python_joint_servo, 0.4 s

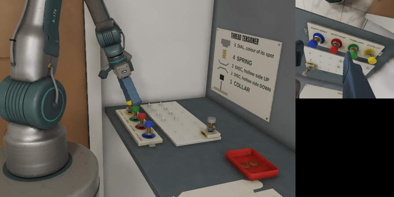R joints 1 14 128 -30 29 74, 482 -67 124, 20 -24 -95, 77 64 0, 90. Torso joints 124. Base. Camera -549 -507 517, 89 32 -33, 34 -94 2
arm.servo_j([0.018, 0.252, 2.232, -0.523, 0.500, 1.297])
arm.gripper.move(0.090)
torso.move(0.124)
base.move(0.000, 0.000, 0.000)

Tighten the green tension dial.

finish()
